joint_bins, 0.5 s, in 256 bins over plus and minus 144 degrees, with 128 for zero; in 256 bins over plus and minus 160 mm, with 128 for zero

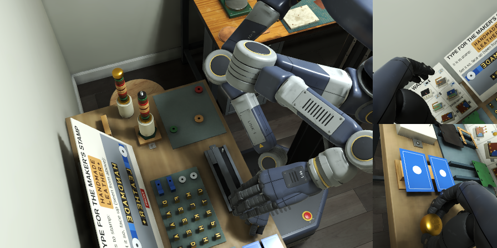R joints -30 62 -107 60 31 -44 72, 326 267 836, 0 -1 -100, 63 78 0, 29, tips 16 24 124, 23 68 125, 6 68 125, -9 40 61, -21 40 55. L joints -23 104 67 120 -61 -115 -94, 421 322 1260, 25 -5 -97, -95 16 -26, 96, tips 15 12 123, 21 -106 124, 4 -106 125, -13 -107 122, -28 -104 102. Torso joints 692. Base. Camera 669 549 2022, -19 -50 -85, -94 35 0

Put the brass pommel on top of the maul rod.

135 132 126 137 130 127 124 37 127 129 128 128 128 128 128 128 128 128 129 125 127 128 126 128 128 128 128 128 128 128 255 128 128 128 128 128 128 128 128 128 128 128 128 128 128 128 127 128 128 128
